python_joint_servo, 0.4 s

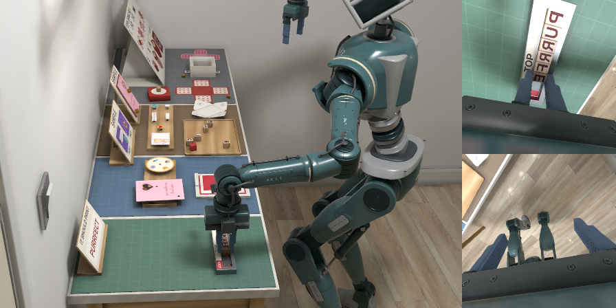R joints 122 42 -93 108 -61 100 -111, 382 -153 304, 0 0 -100, 0 -100 0, 110. L joints 113 117 -112 74 80 -86 -95, 148 724 35, -1 0 -100, -81 -59 1, 21. Torso joints 350. Base. Camera -453 1845 1069, 41 -76 -51, -87 -49 4
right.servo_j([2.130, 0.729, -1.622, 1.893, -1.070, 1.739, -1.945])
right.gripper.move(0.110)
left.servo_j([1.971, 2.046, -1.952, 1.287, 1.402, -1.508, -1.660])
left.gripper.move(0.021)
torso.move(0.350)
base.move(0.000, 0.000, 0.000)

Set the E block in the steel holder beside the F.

right.servo_j([2.129, 0.726, -1.623, 1.890, -1.070, 1.739, -1.945])
left.servo_j([1.974, 2.045, -1.972, 1.289, 1.404, -1.487, -1.654])
left.gripper.move(0.013)
base.move(0.000, 0.000, -0.001)
